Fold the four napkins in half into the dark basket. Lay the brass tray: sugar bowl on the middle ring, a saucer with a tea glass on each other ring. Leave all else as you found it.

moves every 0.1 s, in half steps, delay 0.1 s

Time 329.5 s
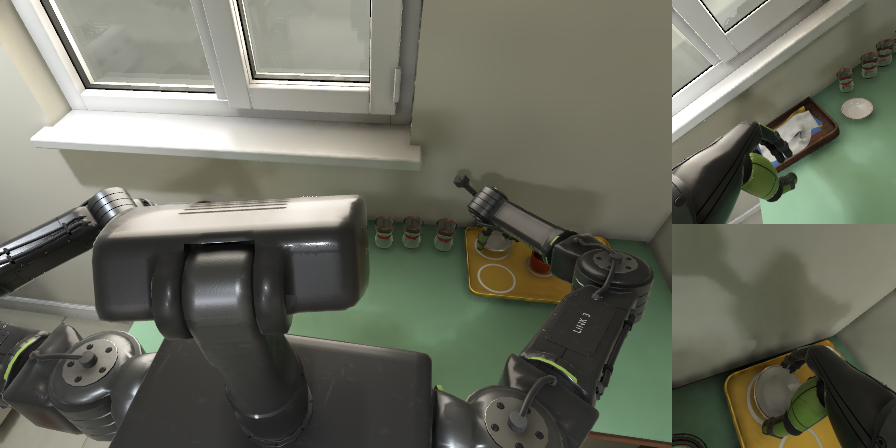C545 R590693425497599510589499546075t515500625i524591625m506589625r490543556l478542551e591624338 L420658398513599500476503403021t515471624i523435626m507435625r490460566l479461560e350614323

R500510497
R500504497
hold
hold
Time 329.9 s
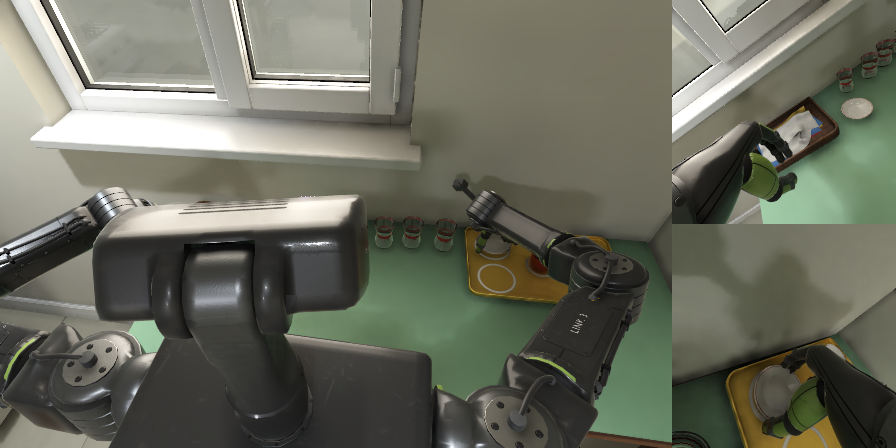C545 R590696425497599510589499546075t515500625i524591625m506589625r490543556l478542551e590626338 L420658398513599500476503403021t515471624i523435626m507435625r490460566l479461560e350614323

hold
Rt500508501i500494501m500497500
Rt500501500i500499500m500499500
Rt500498500i500502500m500502500
R501498498t500496500i500504500m500504500
Rt500492500i500512500m500513500r500499502l500499501
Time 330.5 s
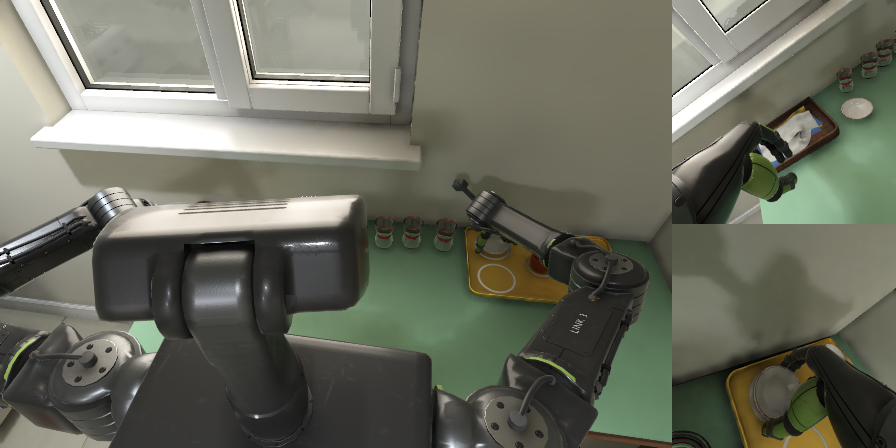C545 R590696425497599510589499546079t515497624i524593625m506591626r490543556l478542551e590626338 L420658398513599500476503403021t515471624i523435626m507435625r490460566l479461560e350614323

Rt500492499i500510500r500496504l501497503
Rt500497500i499505500r500499505l500499504
Rm500502499r500499503l500499503
Rr500501505l500501504
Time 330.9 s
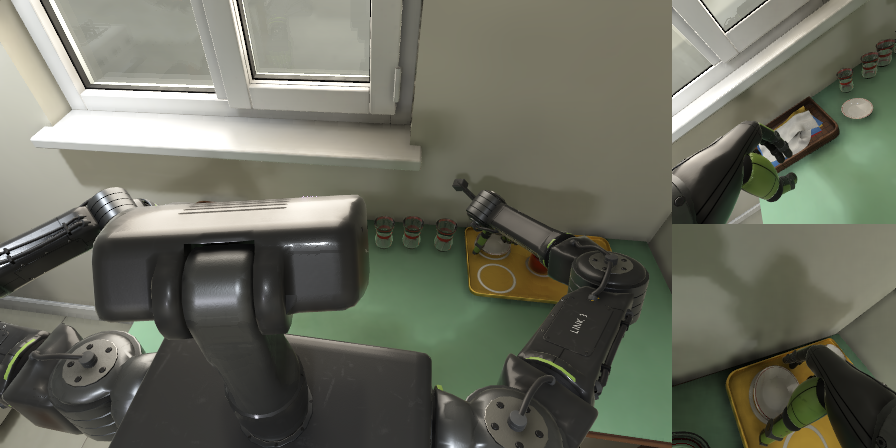C545 R590696425497599510589499546096t515490624i524603625m506603626r490541560l478540554e590626338 L420658398513599500476503403021t515471624i523435626m507435625r490460566l479461560e350614323

Rl501499504
Rl501499504
Rr500500502
hold
R501490498r500499501
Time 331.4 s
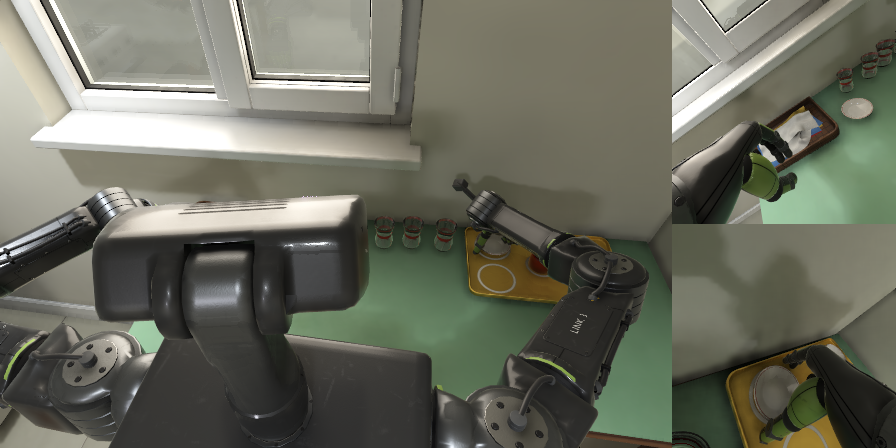C545 R590696425497599510589499546096t515491624i523602625m506603625r490541564l479539559e590626338 L420658398513599500476503403021t515471624i523435626m507435625r490460566l479461560e350614323

R501476498r500499501
R501466496
R499466492
R494470479
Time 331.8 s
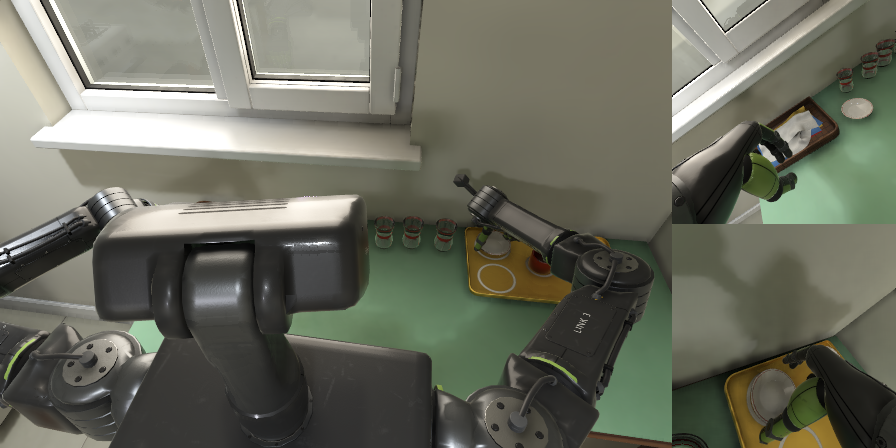C545 R590692425497599510589498546096t515491624i523602625m506603625r490540566l479539559e591624338 L420658398513599500476503403021t515471624i523435626m507435625r490460566l479461560e350614323

R489472458
R482478442
R477486432499498502500
R466490433499496502500
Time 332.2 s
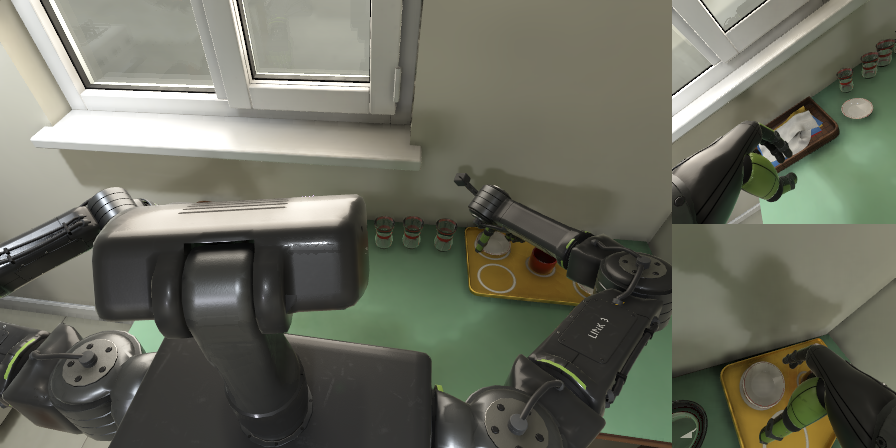C545 R587686417497599510589498546096t515491624i523602625m506603625r490540566l479539559e596621332 L420658398513599500476503403021t515471624i523435626m507435625r490460566l479461560e350614323

R452494437499494502500
R437498442500492500500
R426498448500492500500
R421498457499492502500e490498515
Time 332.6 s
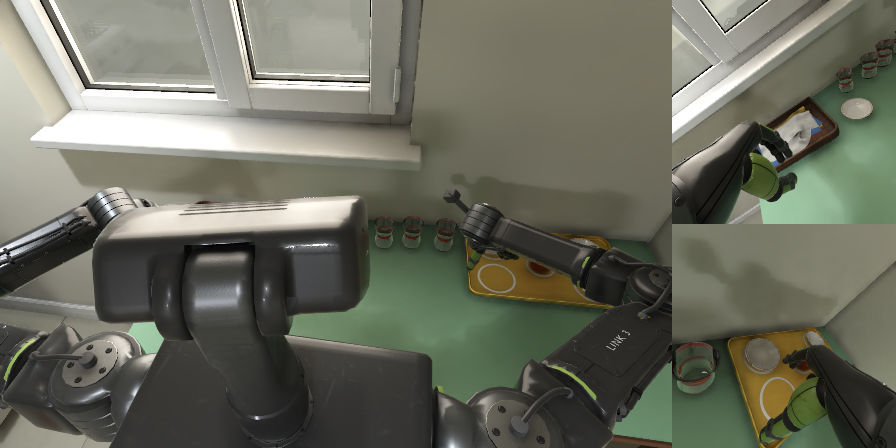C545 R577685404496599510587498550096t515491624i523602625m506603625r490540566l479539559e601620326 L420658398513599500476503403021t515471624i523435626m507435625r490460566l479461560e350614323

R420498470499492502500e485496524
R419498480499492502500
R419498490500492500500
R412500497500492500500
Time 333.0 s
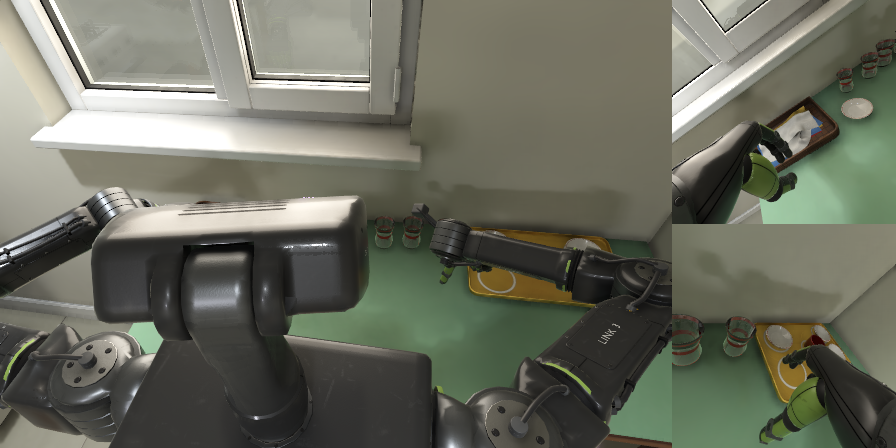C545 R559685397495599510584499555096t515491624i523602625m506603625r490540566l479539559e598620330 L420658398513599500476503403021t515471624i523435626m507435625r490460566l479461560e350614323

R407500503500494500500
R403498508500494500500
R402498512500492500500
R400498516500492500500
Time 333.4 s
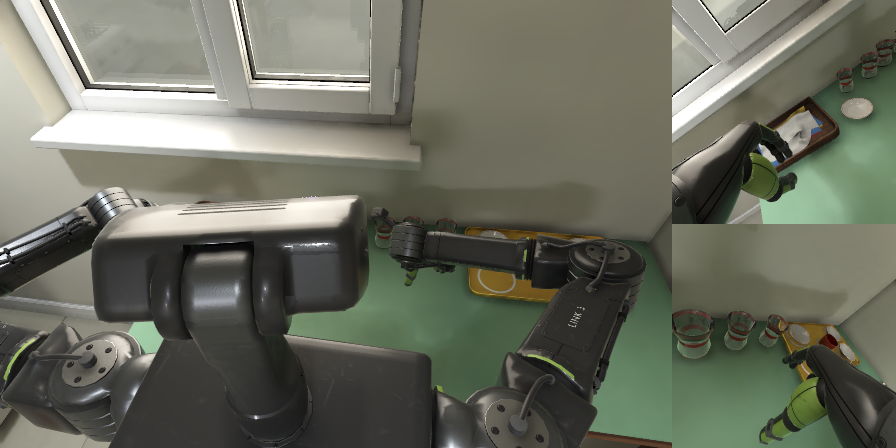C545 R539685398495599510581498559096t515491624i523602625m506603625r490540566l479539559e587622342 L420658398513599500476503403021t515471624i523435626m507435625r490460566l479461560e350614323

R402498521500492500500
R406500522500492500500
R411500520502494501500
R415498521502494501500
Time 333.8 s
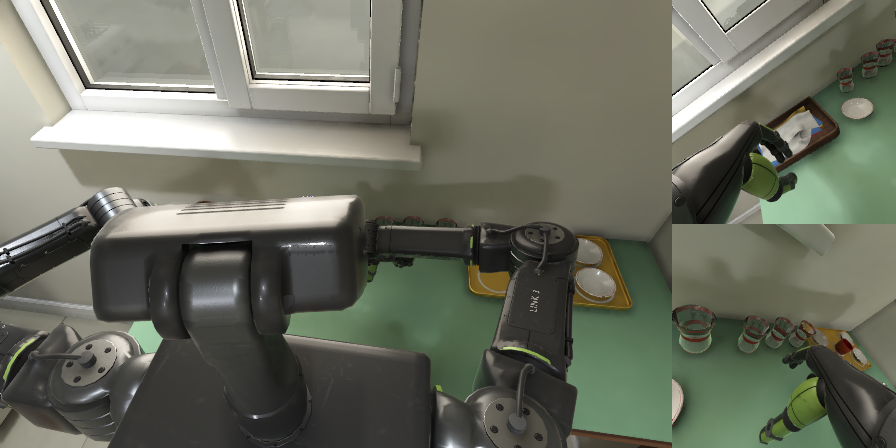C545 R517685402495599509577498564096t515491624i523602625m506603625r490540566l479539559e570624353 L420658398513599500476503403021t515471624i523435626m507435625r490460566l479461560e350614323

R421498524
R426500523
R429500523500498500500
R433500521
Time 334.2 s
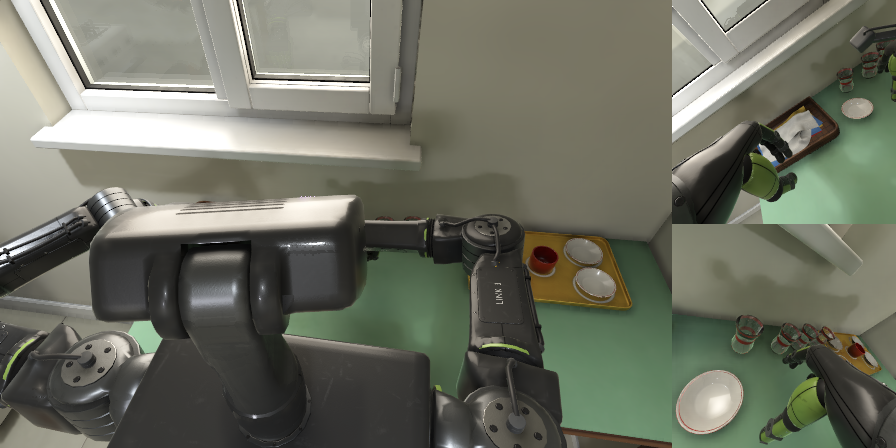C545 R499685408494599509576499566096t515491624i523602625m506603625r490540566l479539559e553625359 L420658398513599500476503403021t515471624i523435626m507435625r490460566l479461560e350614323

R440502519502500501500
R452504519
R463504515e455512500
R471510512e464528495
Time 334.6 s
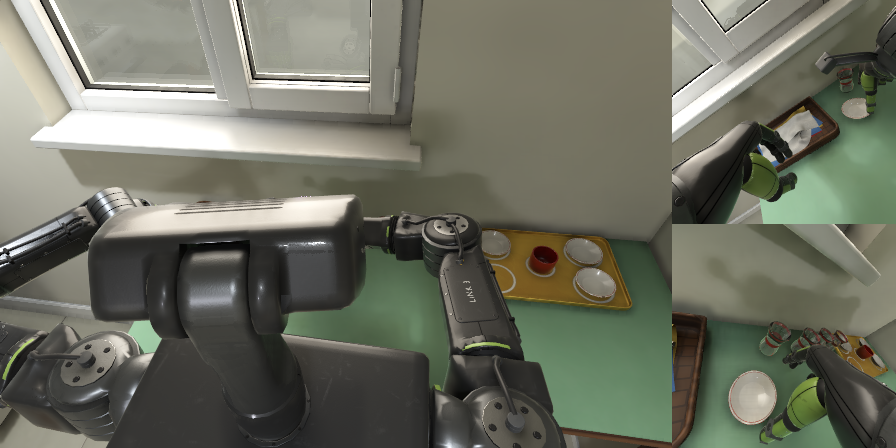C545 R486686413494599508575499566096t515491624i523602625m506603625r490540566l479539559e539626361 L420658398513599500476503403021t515471624i523435626m507435625r490460566l479461560e350614323

R479518508e471532493
R489516506
R496506502
hold
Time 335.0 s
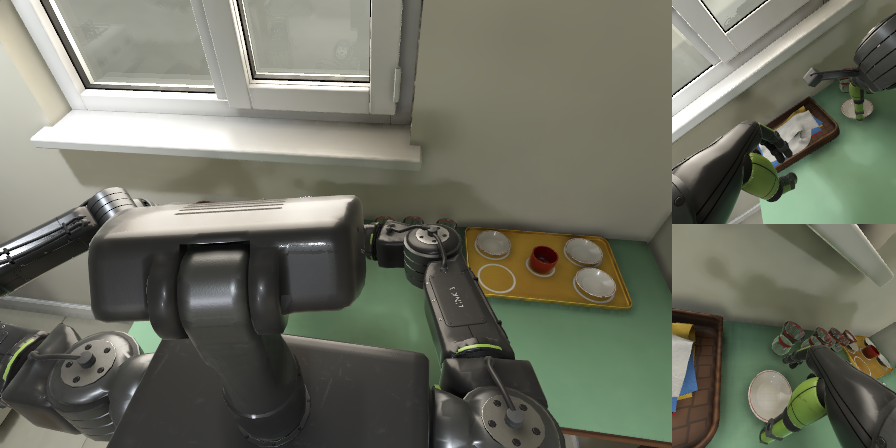C545 R481690415494599508575499566096t515491624i523602625m506603625r490540566l479539559e532631360 L420658398513599500476503403021t515471624i523435626m507435625r490460566l479461560e350614323

hold
hold
R501506498
R501516498
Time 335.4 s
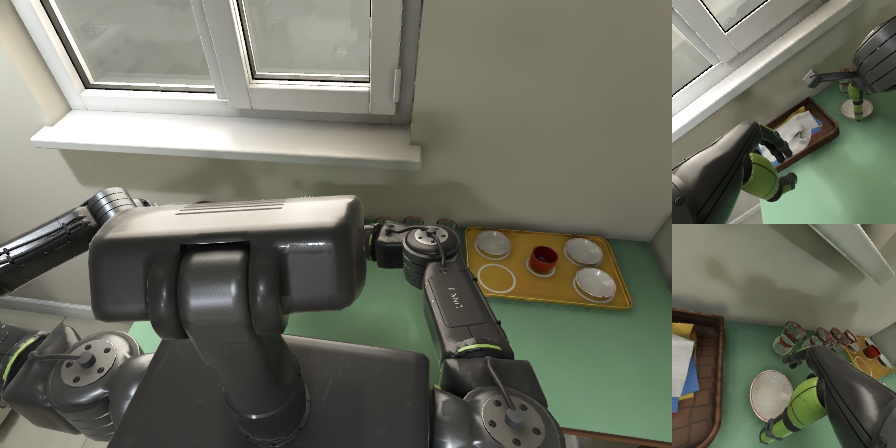C545 R481690415494599509575499566096t515491624i523602625m506603625r490540566l479539559e532631360 L420658398513599500476503403021t515471624i523435626m507435625r490460566l479461560e350614323

R501522498
R501522498
R500522497
R500518497
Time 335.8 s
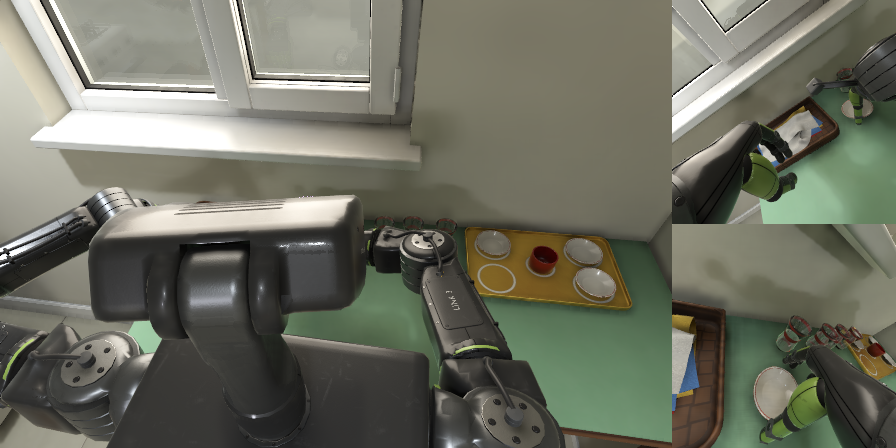C545 R481696415494599509575499566096t515491624i523602625m506603625r490540566l479539559e531633359 L420658398513599500476503403021t515471624i523435626m507435625r490460566l479461560e350614323

R501508498
R501500498
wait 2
Rt500506500i500496500m500494500
hold
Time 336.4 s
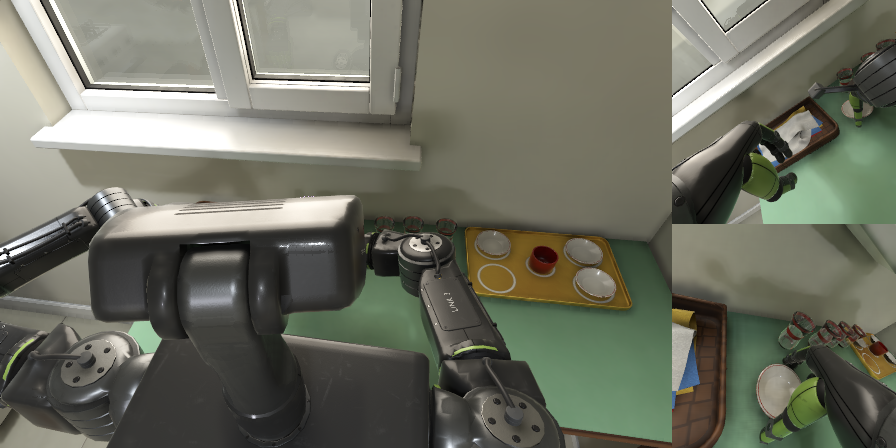C545 R481698415494599509575499566096t515491624i523602625m506602625r490540566l479539559e531635359 L420658398513599500476503403021t515471624i523435626m507435625r490460566l479461560e350614323

Rt500505500i500496500m500494501
Rt500505500i500496500m500494501
Rt500506500i500496500m500495500
Ri500496500m500495500
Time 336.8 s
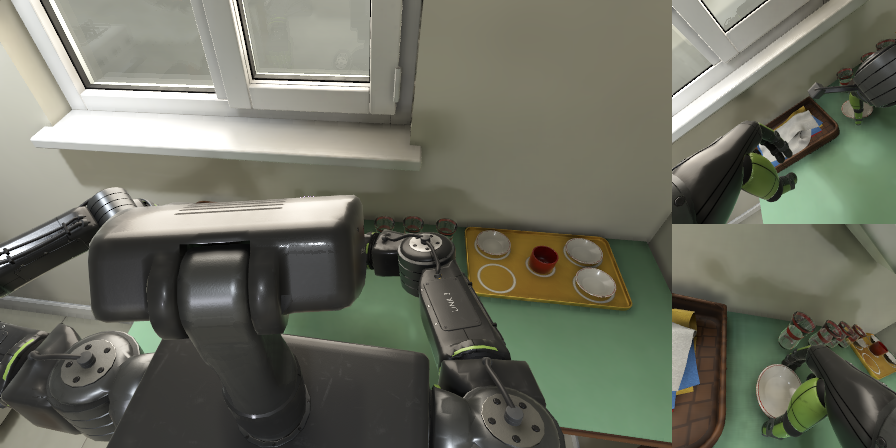C545 R481698415494599509575499566081t515499624i523596626m506594626r490540566l479539559e531635359 L420658398513599500476503403021t515471624i523435626m507435625r490460566l479461560e350614323

Rt500501500i500496500m500500499
Rt500504501i500499500m500499500
Rt500511501i500498501m500496500r500500498l500500498
Rt501517501i500495501m500493500r500500497l501500497
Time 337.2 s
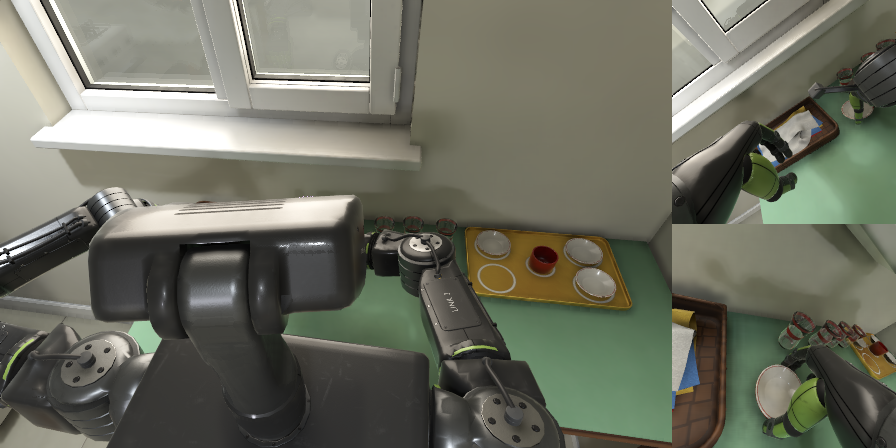C545 R481698415494599509575499566078t515501624i523594625m506593625r490540566l479539559e531635359 L420658398513599500476503403021t515471624i523435626m507435625r490460566l479461560e350614323

Rt501516500i500493501m500492500
Rt501514500i500492501r500500497l501501497
Rr500500497
Rl500500498
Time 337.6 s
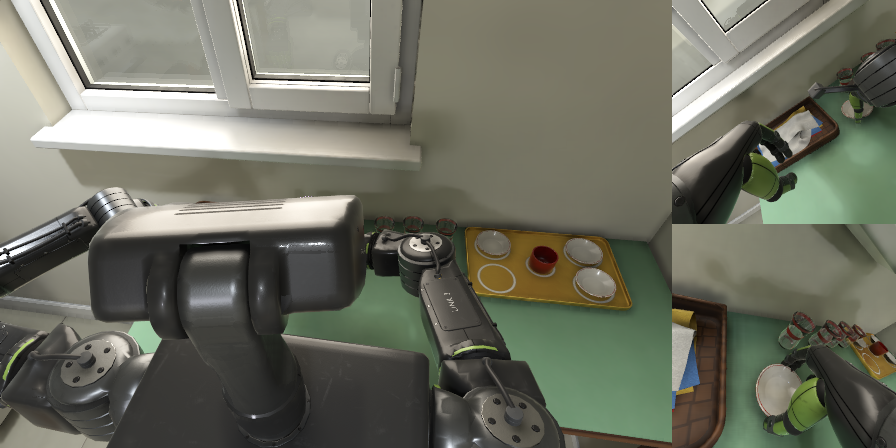C545 R481698415494599509575499566075t515503625i524594626m506592625r490540562l479539556e531635359 L420658398513599500476503403021t515471624i523435626m507435625r490460566l479461560e350614323

Rr500500497l500500498
R503492497
R503484497t500514500r500501497l500501498
R503476497
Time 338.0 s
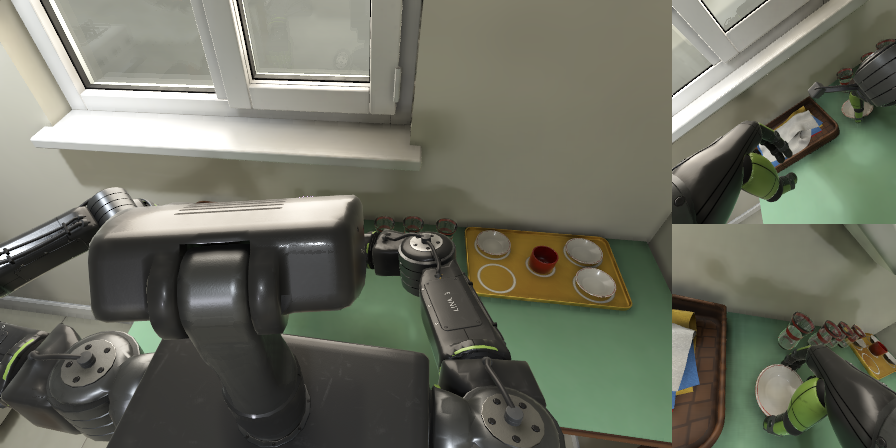C545 R481697415494599509575499566074t515503625i524594626m506591625r490540559l479540553e531635359 L420658398513599500476503403021t515471624i523435626m507435625r490460566l479461560e350614323

R504474495
R504480495r499501499l500501499
hold
hold
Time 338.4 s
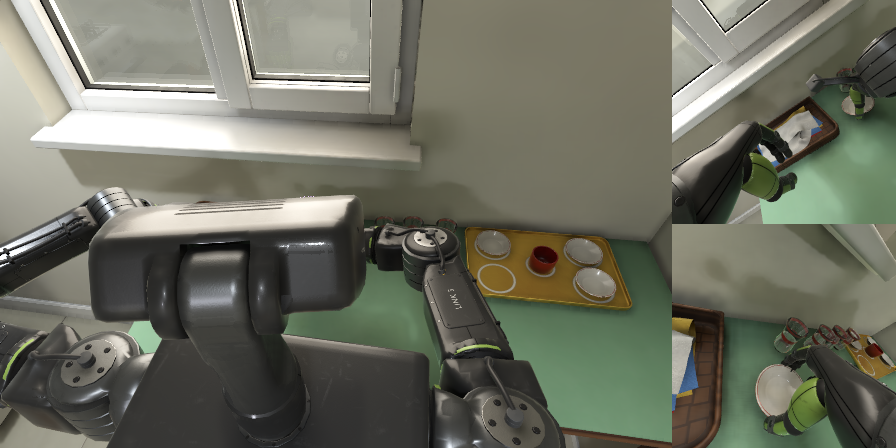C545 R481693415494599509575499566074t515504625i524595626m506591625r490541557l478541552e532632360 L420658398513599500476503403021t515471624i523435626m507435625r490460566l479461560e350614323

Rt501513500r500501499l500501499
hold
R507494495
R521490489
R536486484
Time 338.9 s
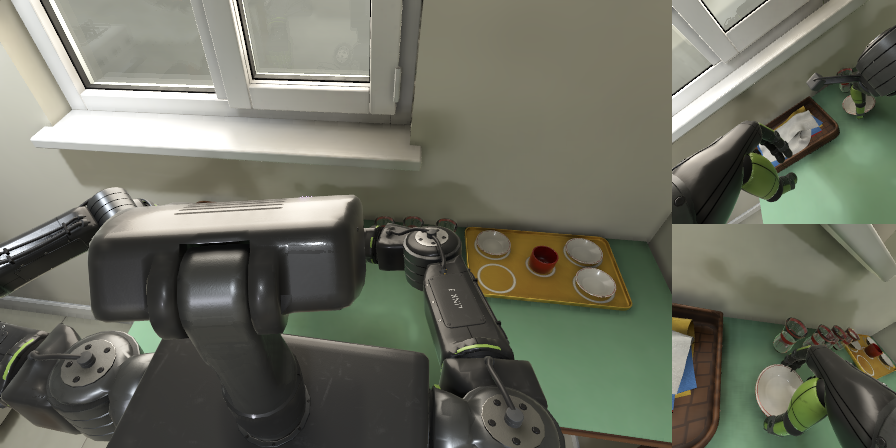C545 R482692415494599509575499566074t515503625i524594626m506591625r490542556l478542551e533632360 L420658398513599500476503403021t515471624i523435626m507435625r490460566l479461560e350614323

R545484479
R552482477
R561482476e566498491
R569486473
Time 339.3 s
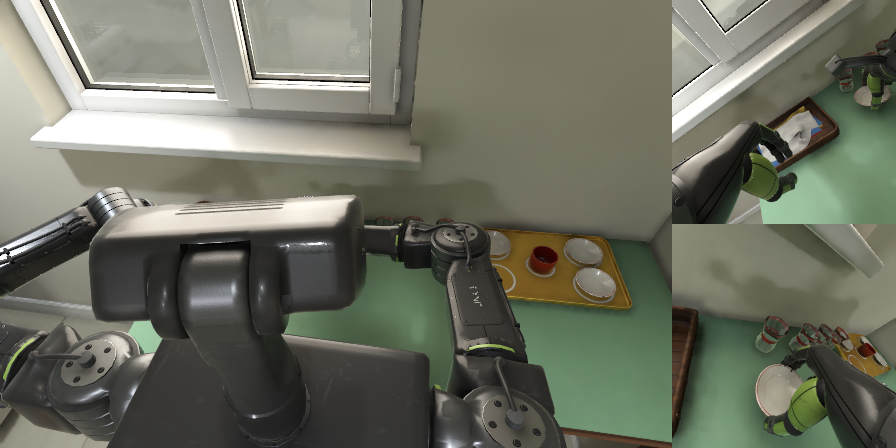C545 R492689410494599509575499566074t515503625i524594626m506591625r490542556l478542551e544630360 L420658398513599500476503403021t515471624i523435626m507435625r490460566l479461560e350614323

R575490472500502500500
R582492473500504500500
R588494473497506500500
R593494476497506500500t502514500i499492500m500495499
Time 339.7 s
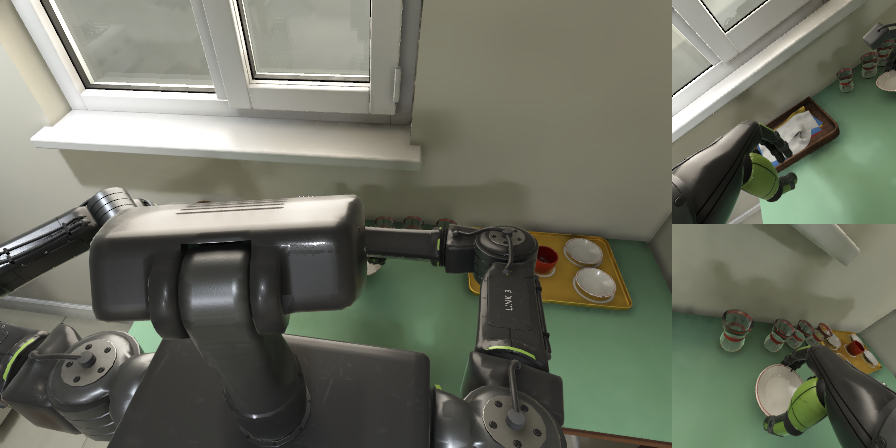C545 R509687405494599509576498565074t515503625i524594626m506591625r490542556l478542551e560629356 L420658398513599500476503403021t515471624i523435626m507435625r490460566l479461560e350614323

R598494479500506500500
R601496482500506500500
R604496485498506499500
R604496488498506499500
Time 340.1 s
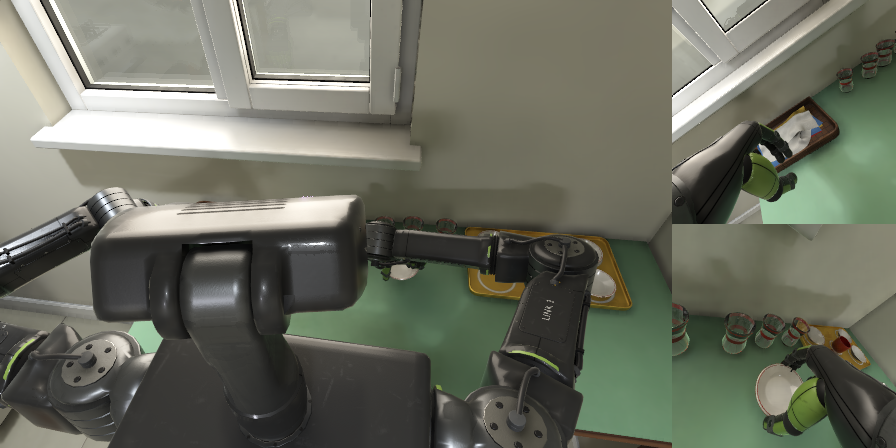C545 R530687401494599509579499561074t516504625i523594625m506591625r490542556l478542551e578627348 L420658398513599500476503403021t515471624i523435626m507435625r490460566l479461560e350614323

R603496489500506500500
R600498492500506500500
R597498492500506500500
R595498495
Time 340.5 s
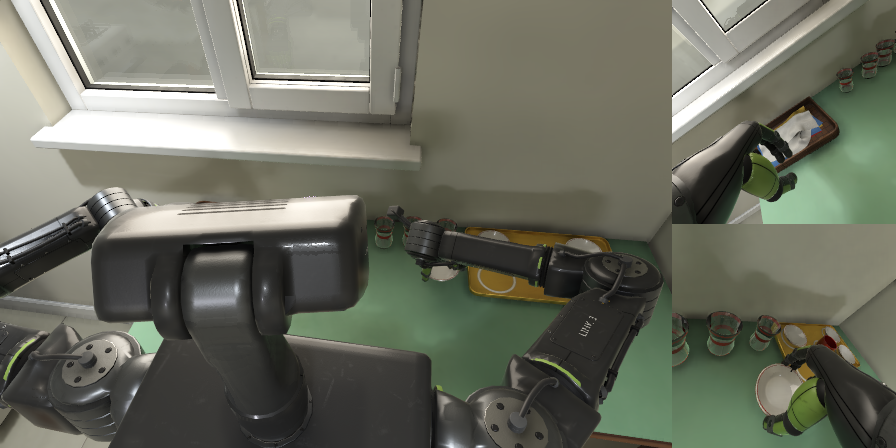C545 R552686399495599509582499557074t516504625i523594625m506591625r490542556l478542551e592624336 L420658398513599500476503403021t515471624i523435626m507435625r490460566l479461560e350614323

R592500501
R587502504
R581504505
R570504505
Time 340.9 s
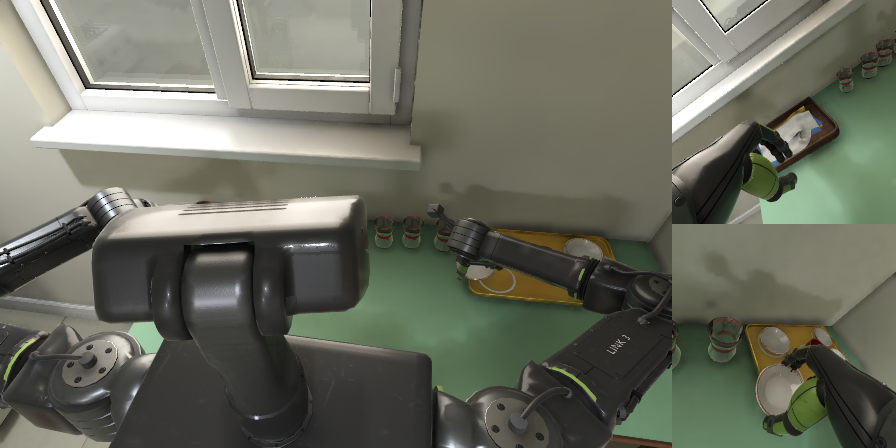C545 R572687399495599509582499557074t516504625i523594625m506591625r490542556l478542551e601622325 L420658398513599500476503403021t515471624i523435626m507435625r490460566l479461560e350614323

R557506505
R543510503
R530518502t500513500i499492501
R520518502
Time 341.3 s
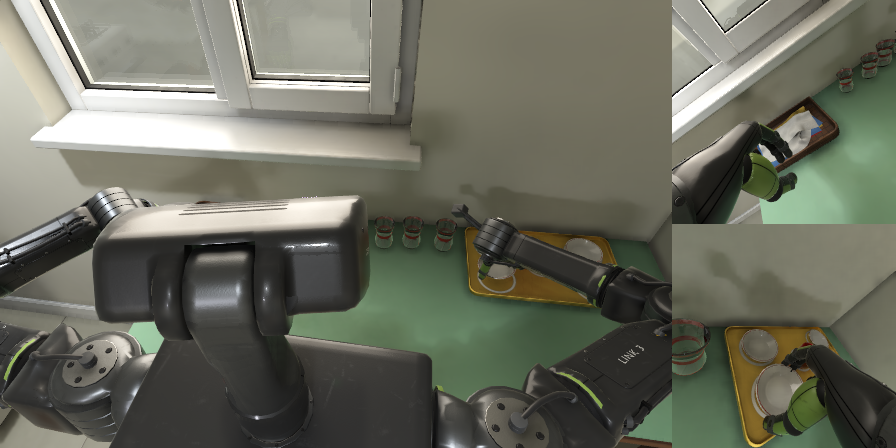C545 R583689401495599509582499557074t516504625i523594625m506591625r490542556l478542551e605622319 L420658398513599500476503403021t515471624i523435626m507435625r490460566l479461560e350614323

hold
hold
hold
R500498497
hold
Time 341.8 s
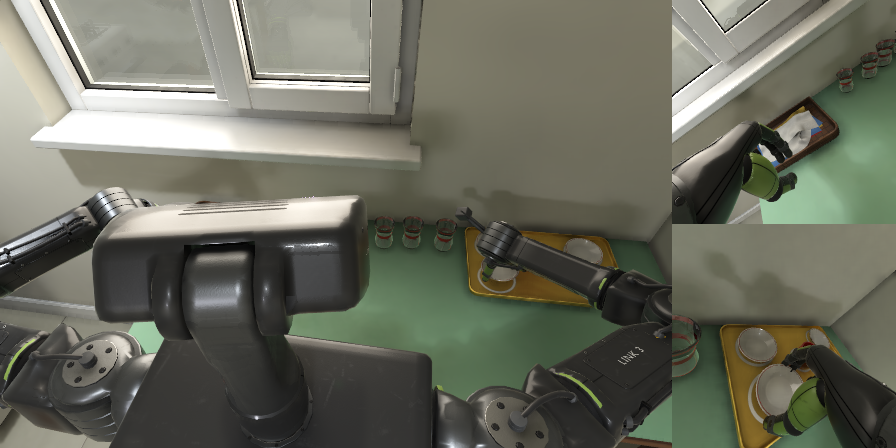C545 R585691401495599509582499556074t515504625i523595625m506591625r490542556l478542551e605623319 L420658398513599500476503403021t515471624i523435626m507435625r490460566l479461560e350614323

hold
R498498499
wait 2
R500498497
hold
R500504497
R501510498
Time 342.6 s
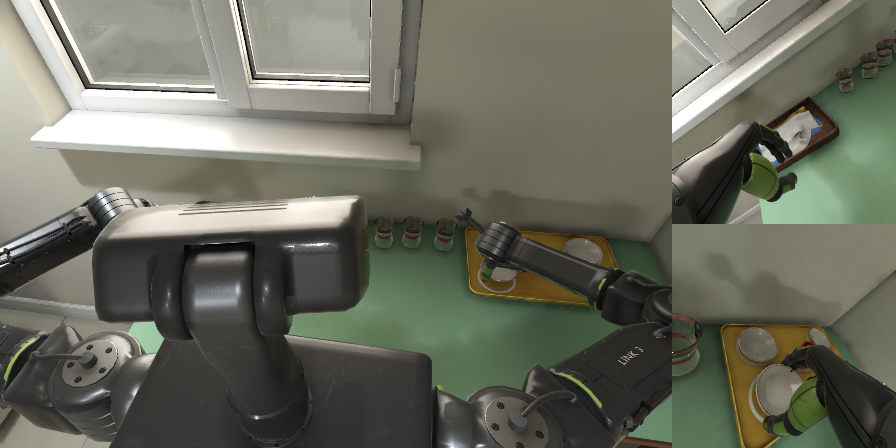C545 R585691401495599509582499556074t515504625i523595625m506591625r490542556l478542551e605623319 L420658398513599500476503403021t515471624i523435626m507435625r490460566l479461560e350614323

R501514498
R500518497
R500516497
R500510497
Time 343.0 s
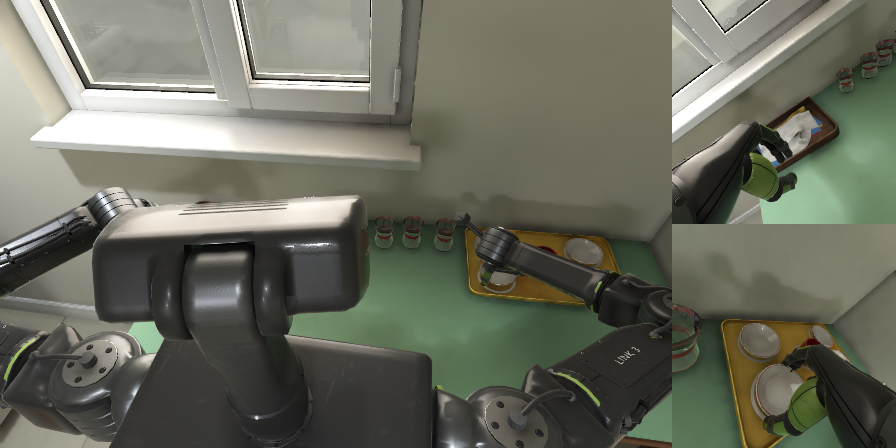C545 R585695401495599509582499557074t515504625i523595625m506591625r490542556l478542551e604624319 L420658398513599500476503403021t515471624i523435626m507435625r490460566l479461560e350614323

R501504498
hold
hold
Rt500510500i500494501m500496500
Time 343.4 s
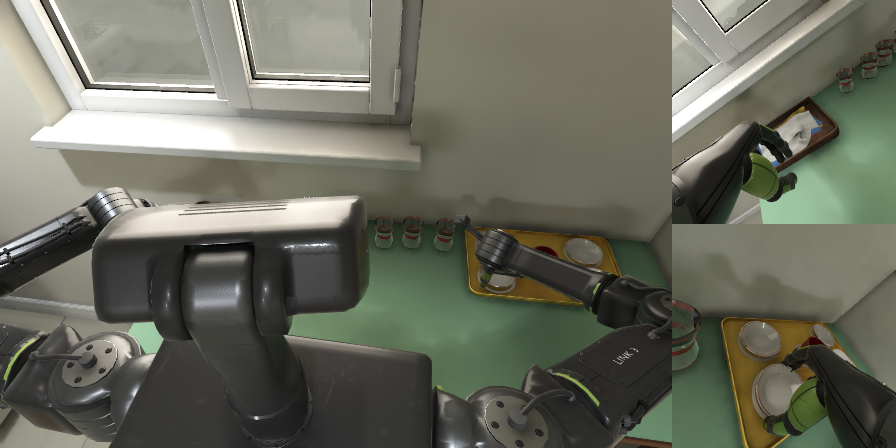C545 R585696401495599509583499556074t515504625i523594625m506591625r490542556l478542551e604625319 L420658398513599500476503403021t515471624i523435626m507435625r490460566l479461560e350614323

Rt500503500i500498500m500499500
Rt500499500i500501500m500501500
Rt500497500i500503500m500503500
Rt500495500i500504500m500505500
R500498497t501491500i500509499m500511500r500500503l501498502
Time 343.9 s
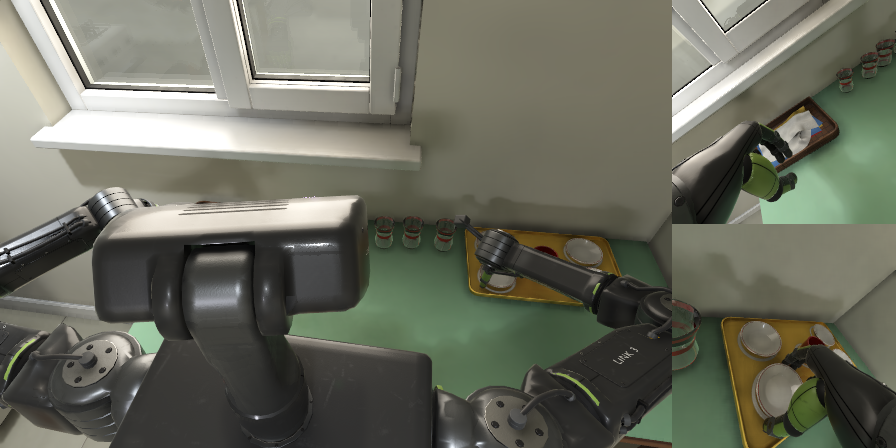C545 R585697401495599509583499556079t515501624i523597625m506593625r490542556l478542551e604625319 L420658398513599500476503403021t515471624i523435626m507435625r490460566l479461560e350614323

Rt500491500i500505500m500508500r500499504l500499503
Rr500500505l501498506
Rr500500504l500499503
Rr500500504l501498503
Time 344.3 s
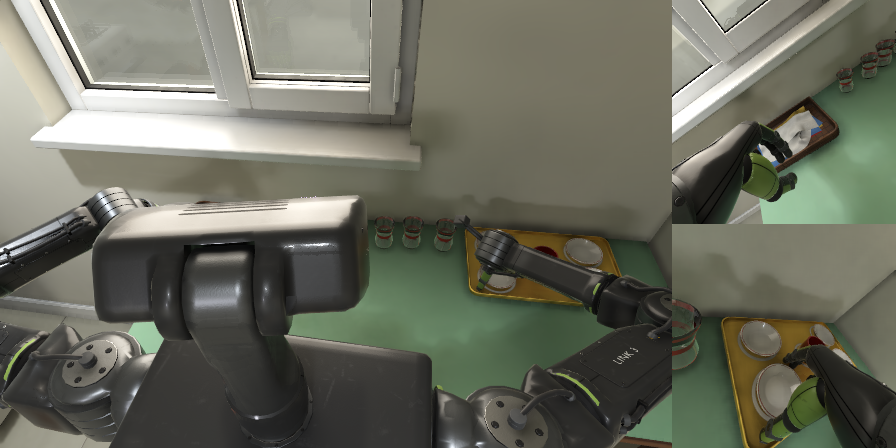C545 R585697401495599509583499556096t515491624i523603625m506602625r490542561l478540555e604625319 L420658398513599500476503403021t515471624i523435626m507435625r490460566l479461560e350614323

Ri500499500r500500502l501499503
Rr500500502
Rl500500502
Rr500499501
Rr500499501
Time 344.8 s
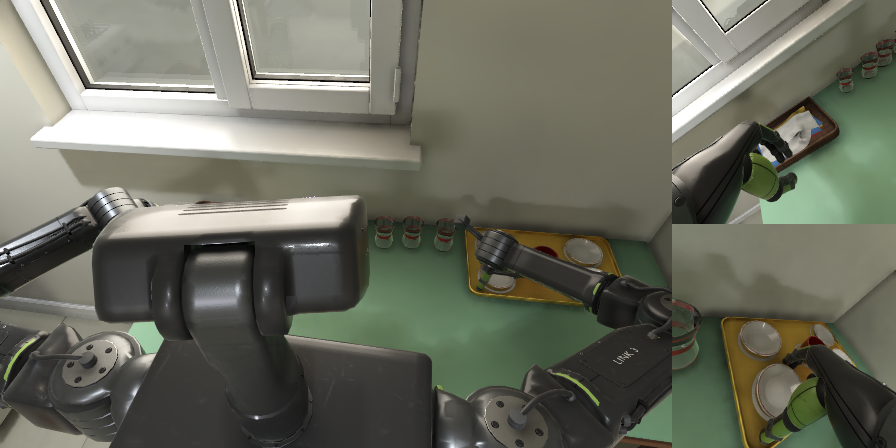C545 R585697401495599509583499556096t515491624i523602625m506602625r490541565l479539559e604625319 L420658398513599500476503403021t515471624i523435626m507435625r490460566l479461560e350614323

R498496499
R498484499r500499501
R498470499
R500464500
R500466500
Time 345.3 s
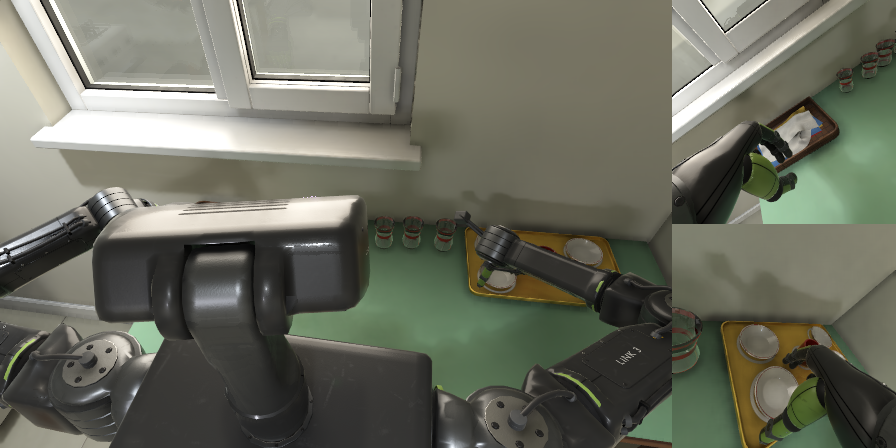C545 R585693401495599509583499556096t515491624i523602625m506602625r490540566l479539559e604624319 L420658398513599500476503403021t515471624i523435626m507435625r490460566l479461560e350614323

R500478497
hold
hold
hold
R493482505500496500500t500513500i500487500m500488500
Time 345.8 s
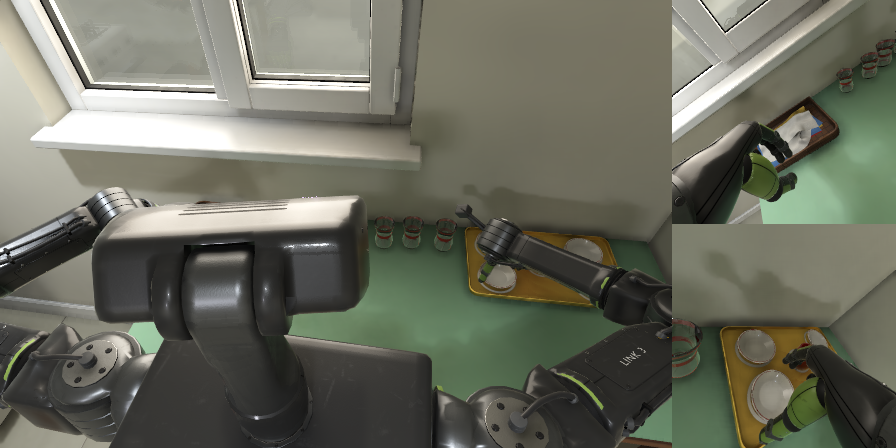C545 R585689401495599509583499556096t515491624i523602625m506602625r490540566l479539559e605622318 L420658398513599500476503403021t515471624i523435626m507435625r490460566l479461560e350614323

R485464511499492502500
R479454518499488502500t500511500i500490500m500489500
R472454523497486500500t500503500i500499500m500497500
R468460528498484499500t500509500i500495500m500494500r500500498l500501499
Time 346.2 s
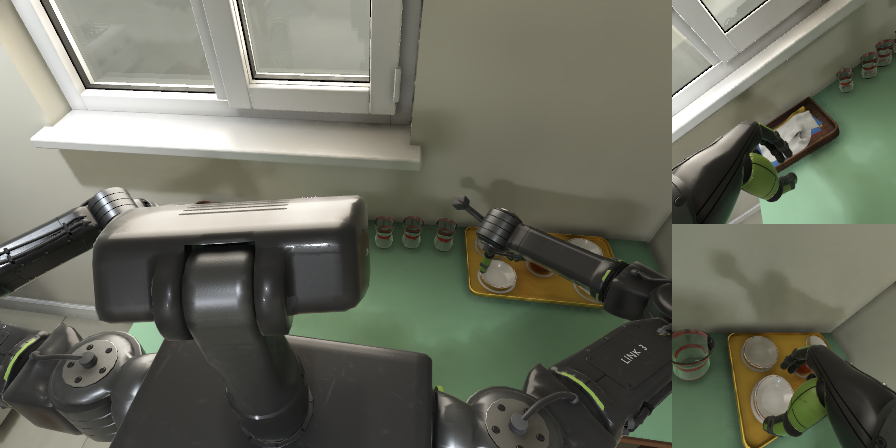C545 R582683403494599508579499561071t515504624i523589625m506590625r490540566l479539559e605620320 L420658398512599500476503403021t515471624i523435626m507435625r490460566l479461560e350614323

R464468535498482499500t500501500i500499500m500499500r500500501l500500501
R457478540498482499500r500500501l500500501
R452482546498480499500t500497500r500500501
R449486549500480500500
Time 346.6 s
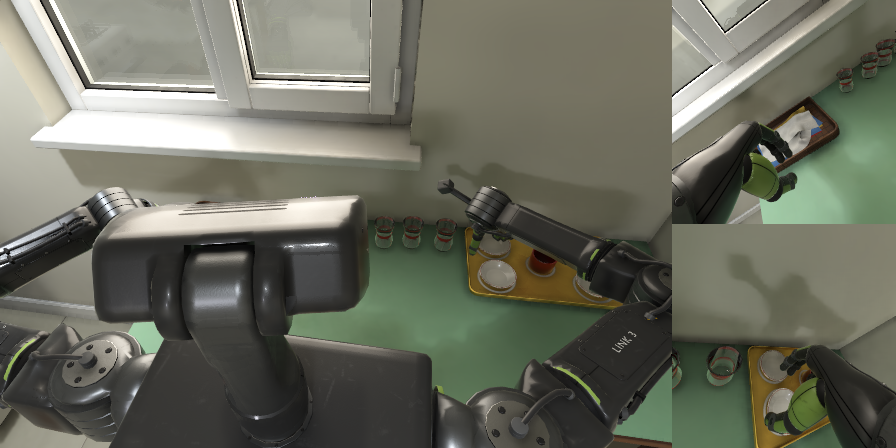C545 R574676411494600506571500571066t515507624i523587625m506588625r490540566l478539560e601618326 L420658398512599500476503403021t515471624i523435626m507435625r490460566l479461560e350614323

R451490550500482500500
R456494547500486500500
R464498541501490498500
R472508534501494498500
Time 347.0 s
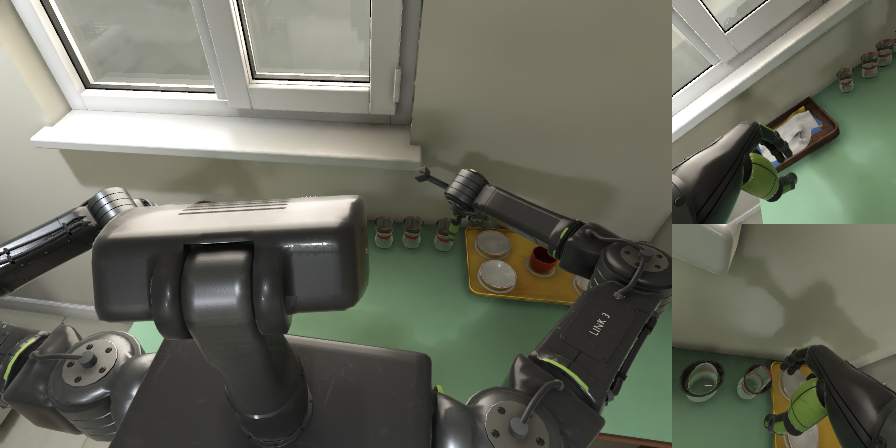C545 R563675422494600504561501580067t515506625i523588625m506588625r490540566l478539560e593618336 L420658398513599500476503403021t515471624i523435626m507435625r490460566l479461560e350614323

R481514528
R491510516
hold
hold
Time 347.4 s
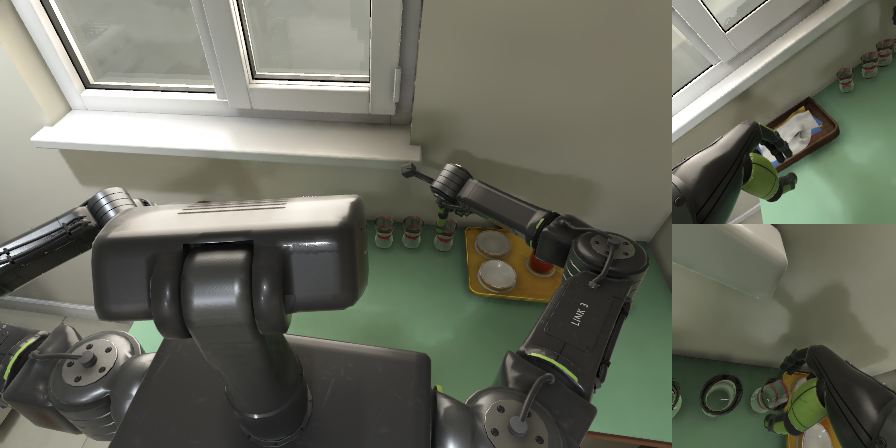C545 R558677428495600504558500581067t515506625i523588625m506588625r490540566l478539560e588619341 L420658398513599500476503403021t515471624i523435626m507435625r490460566l479461560e350614323

hold
hold
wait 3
R503504497
R503512497
